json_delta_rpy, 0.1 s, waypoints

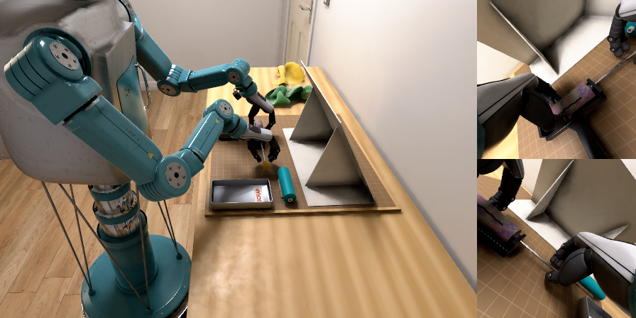R 503 14 39, 21 2 -98, 98 -1 21, 20, tips 15 29 125, 21 64 126, 4 65 126. L 506 183 43, -13 -7 -99, -99 2 13, 29, tips 15 -23 124, 21 -67 125, 4 -67 125. Camera 368 -809 638, 5 81 -59, 100 -6 0

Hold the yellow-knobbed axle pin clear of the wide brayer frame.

{"right": {"position": {"x": -1.5, "y": 4.8, "z": 1.5}, "grip": 0.08, "thumb": {"thumb_x": 1.0, "thumb_y": 5.8, "thumb_z": 0.0}, "index": {"index_x": 0.0, "index_y": -5.8, "index_z": 0.0}, "middle": {"middle_x": 0.0, "middle_y": -5.9, "middle_z": 0.0}}, "left": {"position": {"x": -0.4, "y": 0.0, "z": -1.0}, "rotation": {"roll": 0.0, "pitch": 0.3, "yaw": -0.8}, "grip": 0.14, "thumb": {"thumb_x": 0.2, "thumb_y": -23.0, "thumb_z": -6.1}, "index": {"index_x": -0.5, "index_y": 14.1, "index_z": -4.0}, "middle": {"middle_x": 0.5, "middle_y": 8.0, "middle_z": -2.9}}}
